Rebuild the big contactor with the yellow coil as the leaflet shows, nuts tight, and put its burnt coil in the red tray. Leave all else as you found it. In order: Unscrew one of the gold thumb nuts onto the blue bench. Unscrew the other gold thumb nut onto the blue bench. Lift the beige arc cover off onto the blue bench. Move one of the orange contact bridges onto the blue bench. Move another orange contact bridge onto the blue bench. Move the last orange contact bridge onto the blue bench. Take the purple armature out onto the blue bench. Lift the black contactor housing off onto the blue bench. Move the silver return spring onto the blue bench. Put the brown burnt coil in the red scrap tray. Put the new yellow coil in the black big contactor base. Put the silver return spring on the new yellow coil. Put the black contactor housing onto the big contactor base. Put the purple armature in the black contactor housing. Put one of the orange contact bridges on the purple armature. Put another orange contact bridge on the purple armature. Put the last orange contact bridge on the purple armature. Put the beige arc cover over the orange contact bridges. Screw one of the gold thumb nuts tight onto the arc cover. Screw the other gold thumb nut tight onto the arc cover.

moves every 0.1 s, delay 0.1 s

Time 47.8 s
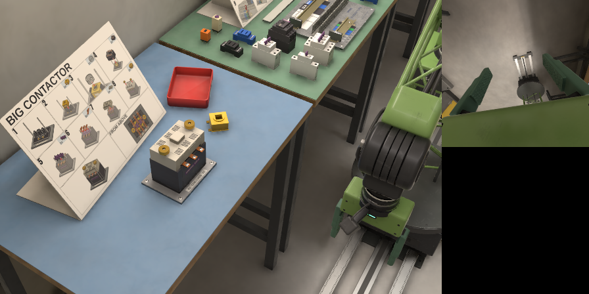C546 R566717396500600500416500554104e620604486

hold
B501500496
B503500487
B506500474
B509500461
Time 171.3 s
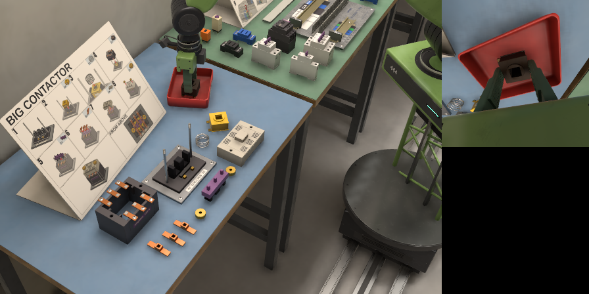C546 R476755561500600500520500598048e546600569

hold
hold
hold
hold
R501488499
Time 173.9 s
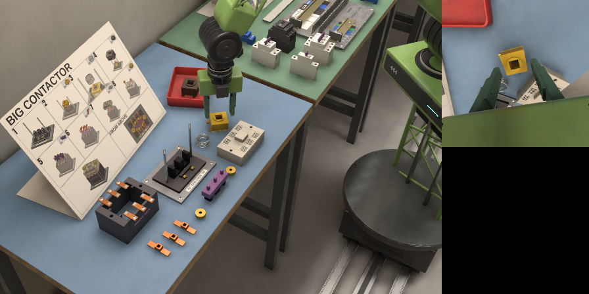C546 R497750524500600500598500517058e560592546

R498511500
R499513500
R500512500
R500509500
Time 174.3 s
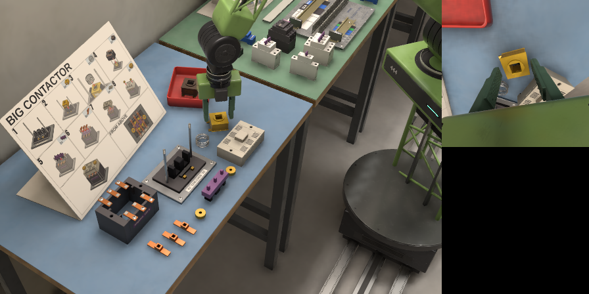C546 R497754524500600500598500517058e558594545

hold
hold
R501500500500500500479
hold
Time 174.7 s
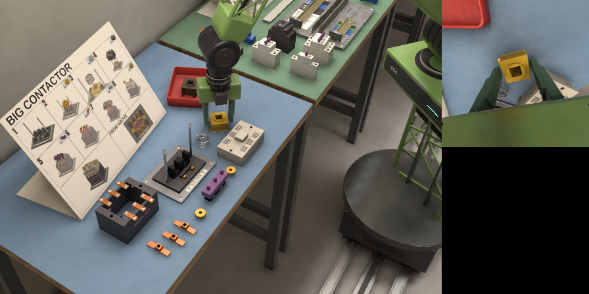C546 R497756524500600500598500517058e556596544

R500500500
hold
hold
hold
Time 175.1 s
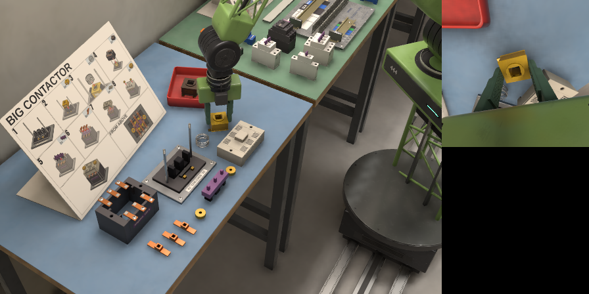C546 R497756524500600500598500517048e556596544

hold
hold
R498487497500494500500
R495473492500486500500
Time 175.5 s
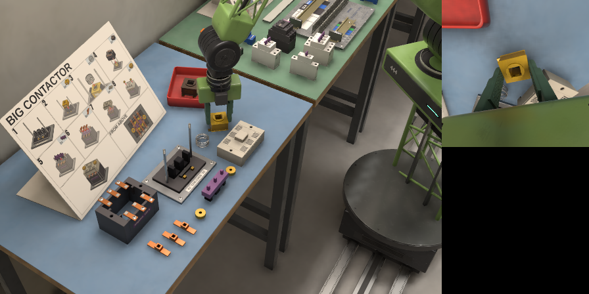C546 R497756524500600500598500517048e556596544

R492462484500476500500
R488458477500468500500
R486457474500463500500
R486459474500462500500
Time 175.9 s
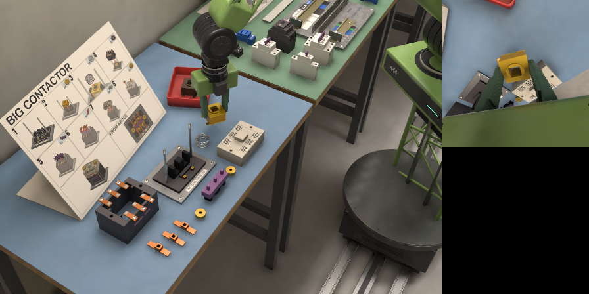C546 R494745519500600500590500543048e563590544

R485464472500462500500
R485465471500461500500
R484468471500461500500
R483471470500462500500
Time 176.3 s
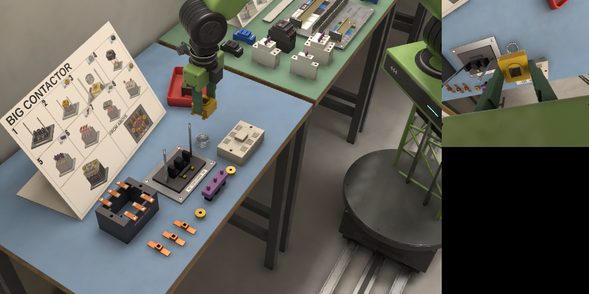C546 R487725506500600500546500589048e568587540

R482476467500462500500
R481481466499461500500
R481495465499462500500
R482510467500464500500
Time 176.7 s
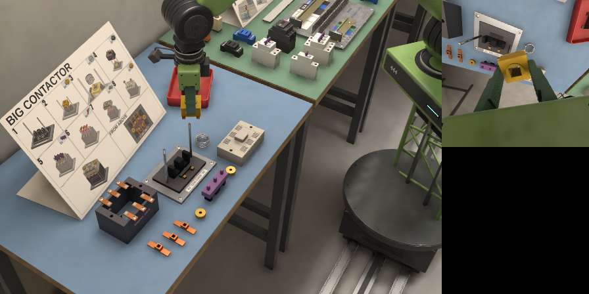C546 R479715492500600500490500600048e567590534

R485528472500464500500
R490540480500463500500
R494545489499465501500
R496544494499470501500
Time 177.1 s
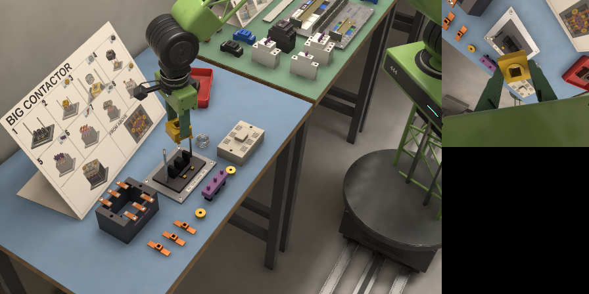C546 R473725480501600501440500580048e559600525

R499534498500478500500
R500523499500486500500
R500510500500493500500
hold
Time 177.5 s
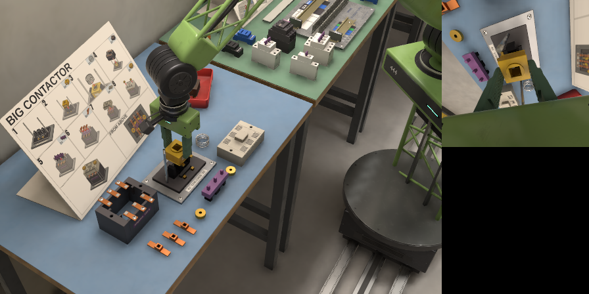C546 R472740479500600500416500554048e554608522

R500499500
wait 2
R500500500
R501501501500501500500
R501504501
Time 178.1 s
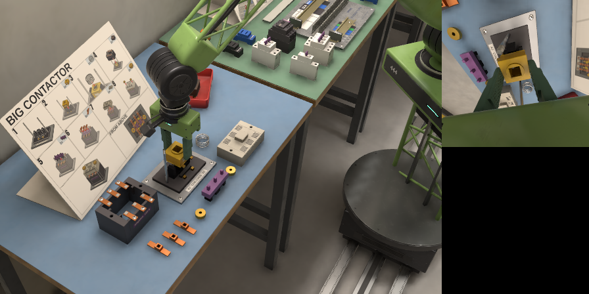C546 R472741479500600500415500553048e553608522

R500505500
R500507500
R500508500
R500513500
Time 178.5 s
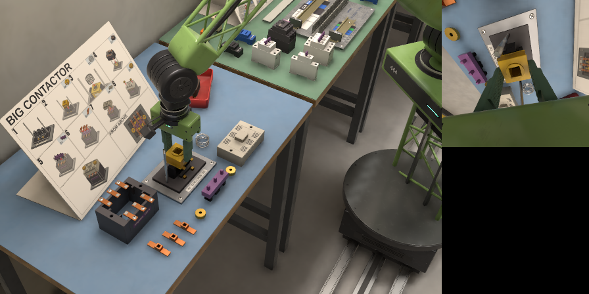C546 R472743479500600500415500553048e553609521

R500515500
R500513500
R500508500
R500503500
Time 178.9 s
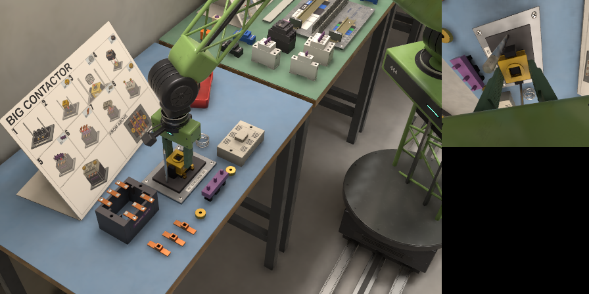C546 R472749479500600500415500553048e550612520

hold
hold
R500500500
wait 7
R500500500500500500510
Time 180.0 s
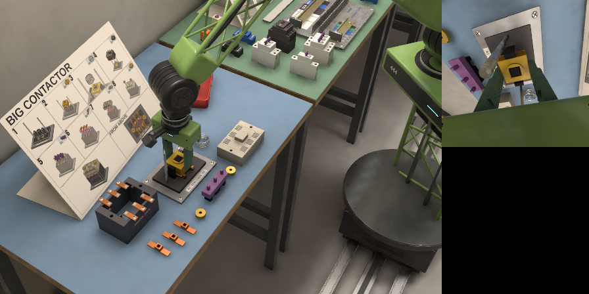C546 R472750479500600500416500554048e550612520

hold
hold
hold
R500498500
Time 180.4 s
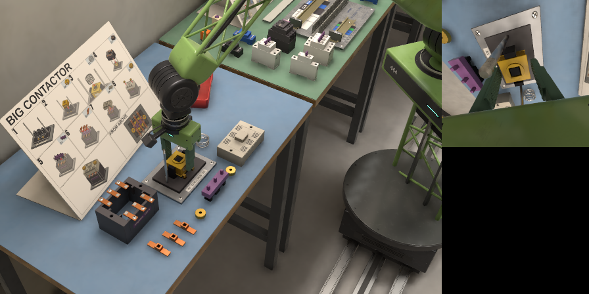C546 R472750479500600500416500554058e550612520

R500490500
R501483503
R506482511
R510487521500500500488
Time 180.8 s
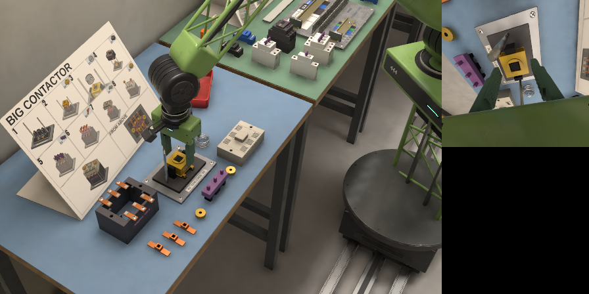C546 R473745480500600500416500553058e552610521

R515495532
R519502539
R521510541
R519514538
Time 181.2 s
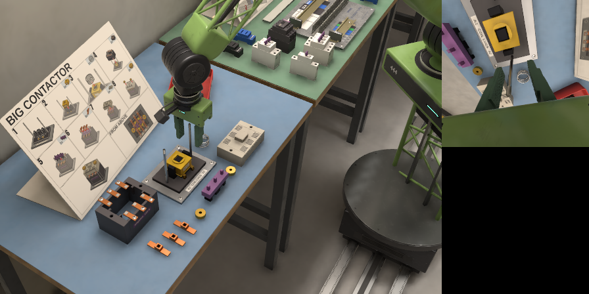C546 R480744494500600500416500554046e556602529

R515518531
R511518522
R506515512
R503511505
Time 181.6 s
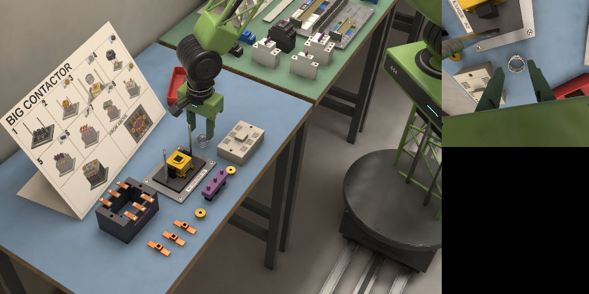C546 R486751506500600500416500553046e555600535

hold
R500502501
hold
hold
hold
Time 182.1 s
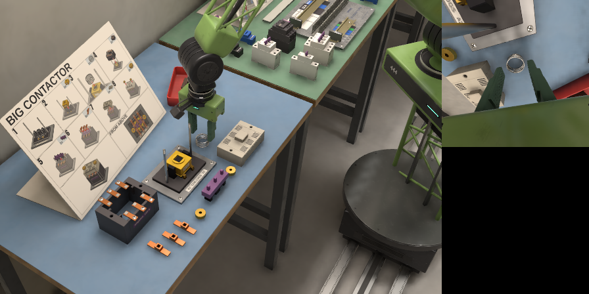C546 R486753507500600500416500553046e554601535

hold
R500503500
R500506500
R500511500
R500514500
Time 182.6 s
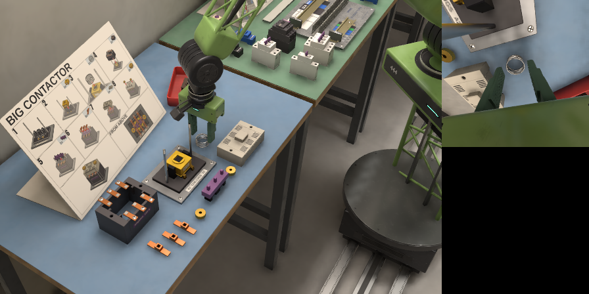C546 R486755507500600500416500553046e553602535

R500513500
R500508500
R500504500
hold
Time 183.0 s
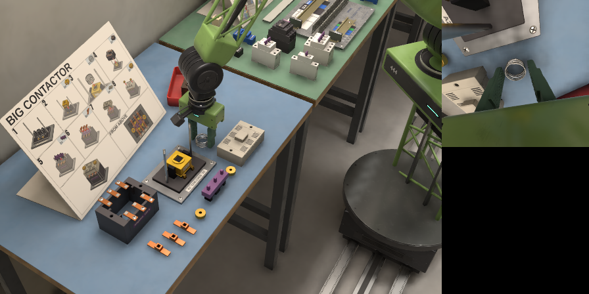C546 R486760507500600500416500553046e551604534

hold
R500500500500500500486
hold
hold
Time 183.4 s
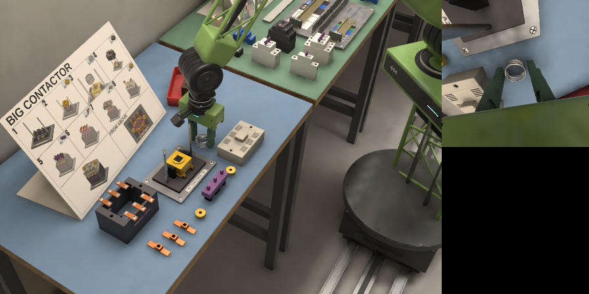C546 R486760507500600500416500553041e551605534

hold
hold
hold
R500486500
R500471500
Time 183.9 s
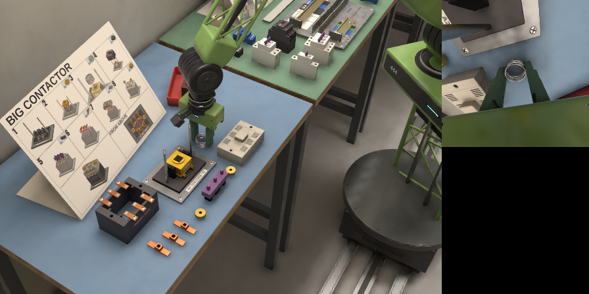C546 R486760507500600500416500553036e551605534

R500456499
R498450495
R495448490
R493449485
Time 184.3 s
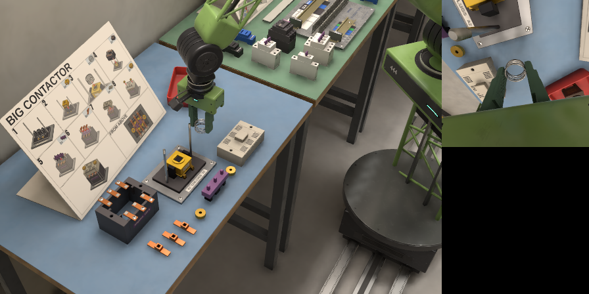C546 R485743506500600500416500554036e559596537

R488454477
R485461470
R482477464
R481494461
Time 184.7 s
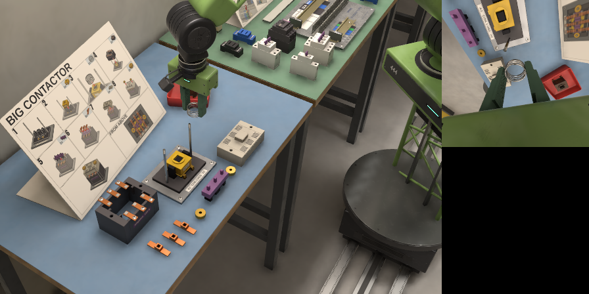C546 R481723497500600500415500553036e565591535

R482516464
R485534471
R490544480
R494544488
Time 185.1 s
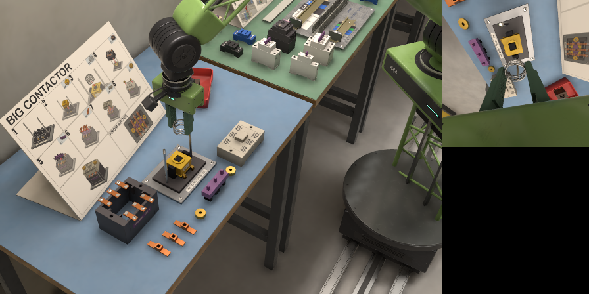C546 R474726483500600501416500554036e559601526

R498535495
R499524498
R500511500
hold
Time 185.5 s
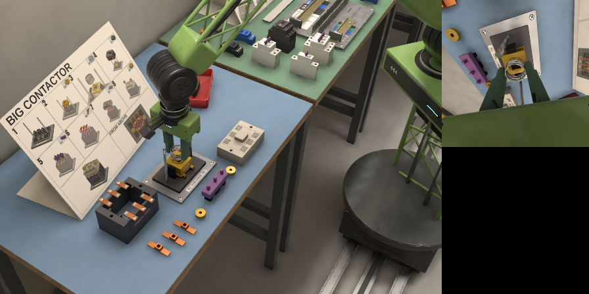C546 R472743478500600500416500553036e553609521

hold
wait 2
R500501500
R500502500
R500504500
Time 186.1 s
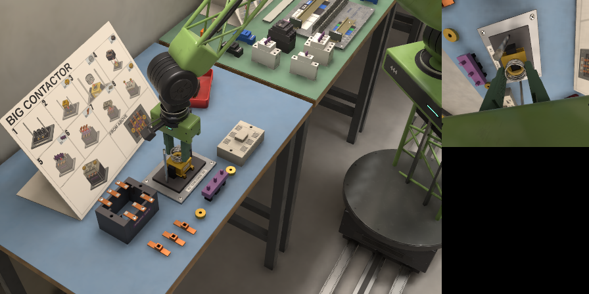C546 R472744478500600500416500553036e552609521

R500505500
R500505500
R500504500
R500502500
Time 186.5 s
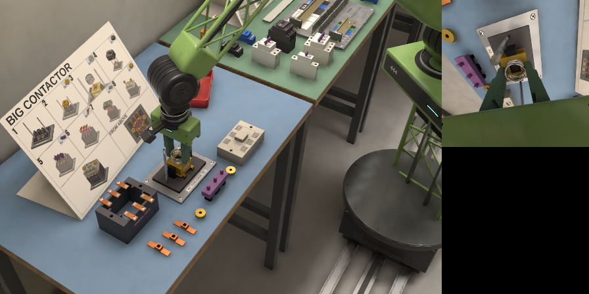C546 R472746478500600500416500553036e551610521

R500501500
hold
hold
R500501500500500500510
R500500500
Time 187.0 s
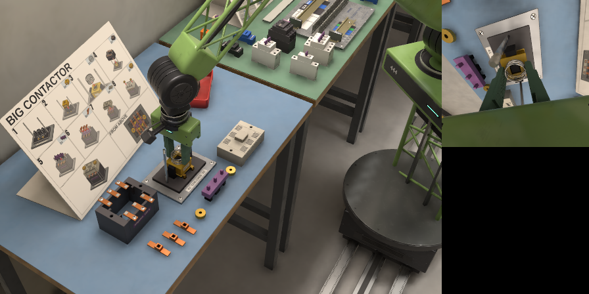C546 R472747478500600500416500554036e551611521

hold
hold
R500493500
R500480500
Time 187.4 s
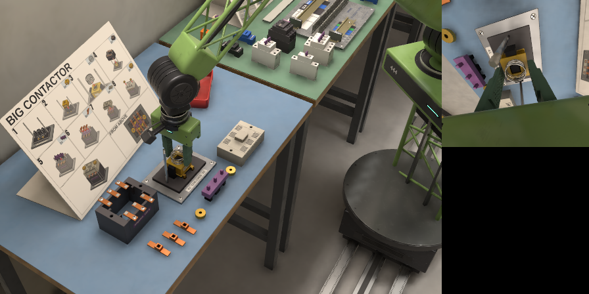C546 R472746478500600500416500553046e551611521

R499466498500508500500
R496456495500520500500
R492456490500530500478
R488463485500536500500
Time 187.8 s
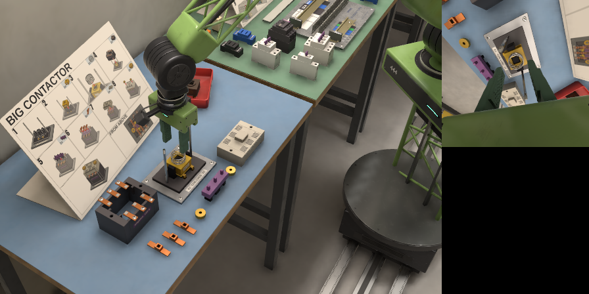C546 R471731477500600500428500569046e556605522

R483478480500538500500
R481490476500539500500
R480500475500540500500
R479509475500540500500
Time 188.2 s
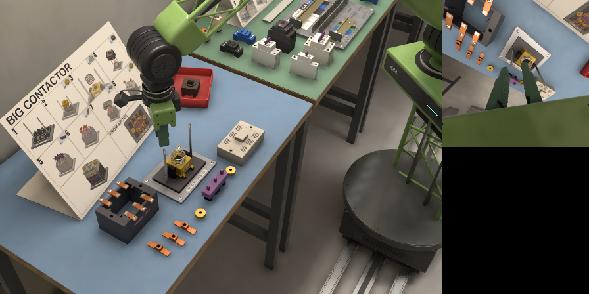C546 R464722468500600500477500597024e555607520

R480517476500539500500
R480524476500539500500
R482528478500535501500
R485532482499526501500
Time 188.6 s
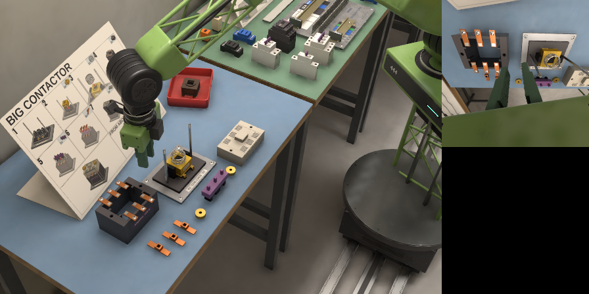C546 R455730458501600501534499594024e548620512

R491528488499516500500
R495520495500508500500
R499511498
hold
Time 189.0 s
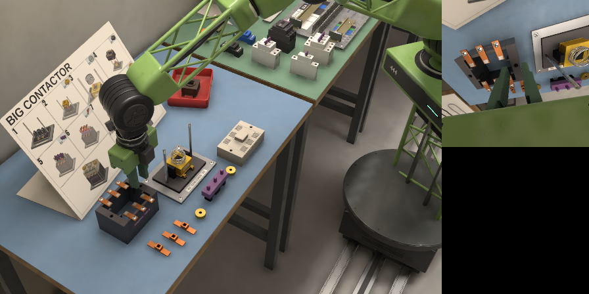C546 R451740454501600500553499585024e542631508

hold
hold
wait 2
R500503501
R500507501
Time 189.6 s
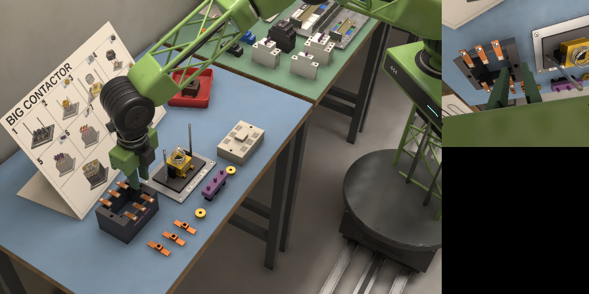C546 R451741453500600500553500585024e542631507

R500515501
R500520500
R500519500
R500513500
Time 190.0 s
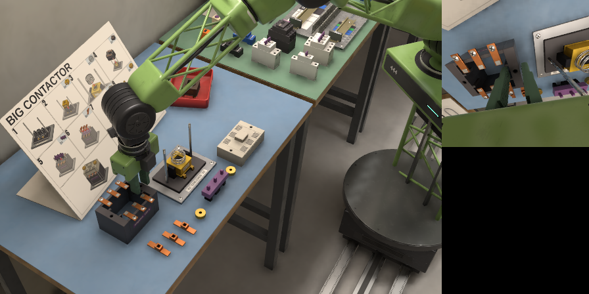C546 R451747454500600500553500585024e541633507

R500506500
hold
hold
R500500500500500500476
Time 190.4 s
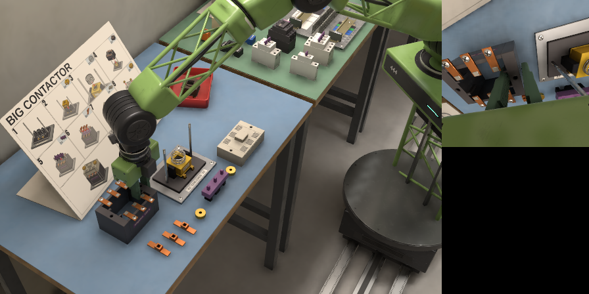C546 R451750454500600500553500585024e540635506

hold
hold
hold
hold
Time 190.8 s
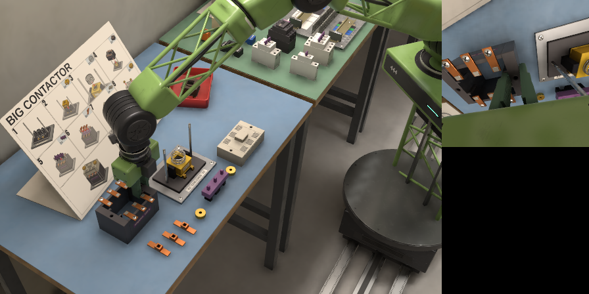C546 R451750454500600500553500585017e540635506

hold
hold
hold
R500487500
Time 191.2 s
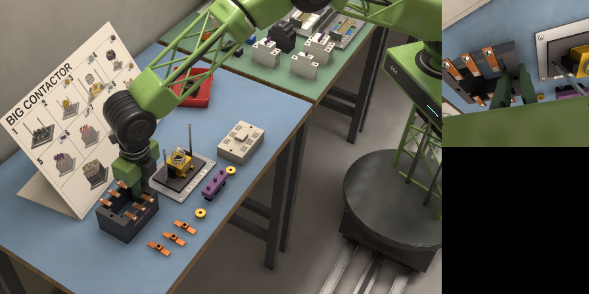C546 R451750454500600500553500585016e540635506

R501472501
R503456503499500501500
R505448507
R508447512
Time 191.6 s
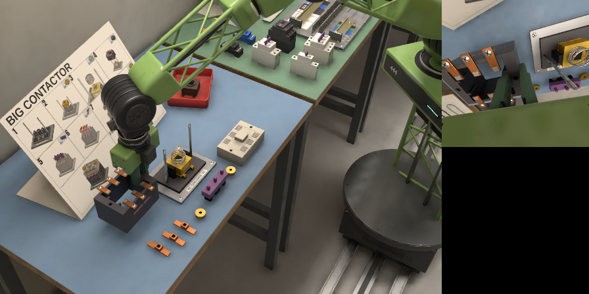C546 R452738455500600500553500585016e543630508

R512450516
R517455521
R521460527
R525468533
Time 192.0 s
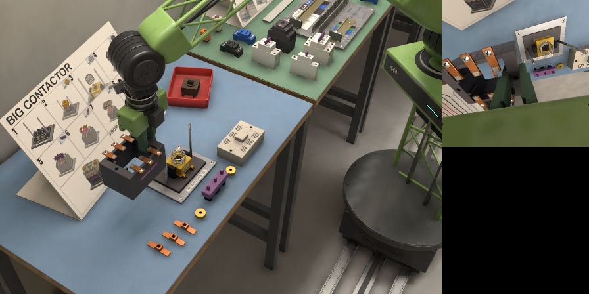C546 R458718463500600500553500585016e551615515

R528476537
R530486540
R531494540
R527504535
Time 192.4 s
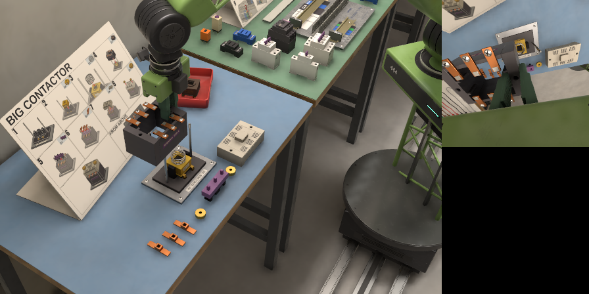C546 R471709479500600500553500585016e562598526

R521510528
R513512517
R506509508
R502505502
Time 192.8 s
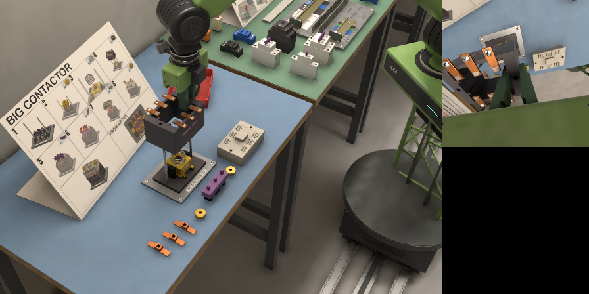C546 R478713489500600500553500585016e567590533

hold
hold
hold
hold
R500500500
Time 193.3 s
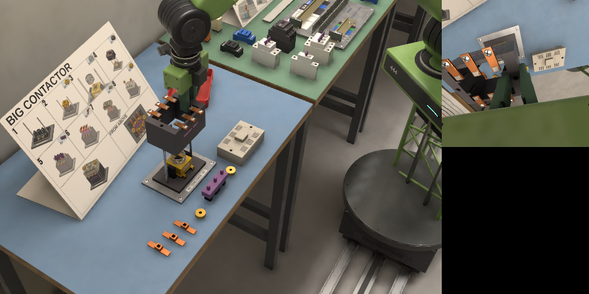C546 R479715489500600500553500585016e567591533

R500501501
R499504500
R500506500
R500507500
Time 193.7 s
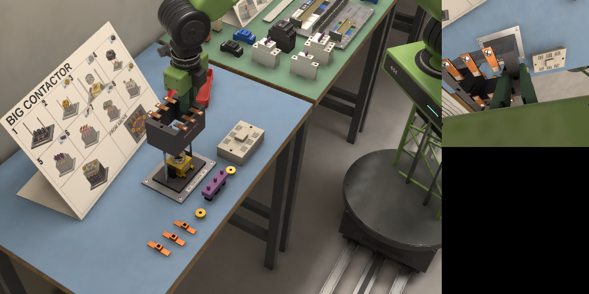C546 R479716490500600500553500585016e567591533

R500508500
R500516500
R500524499
R500528500
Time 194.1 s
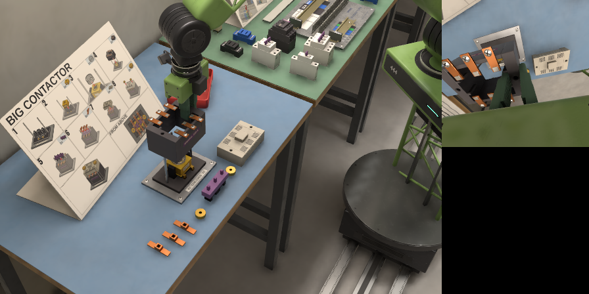C546 R479721490500600500553500585016e565593532

R500529500
R500529500
R500528500
R500527500
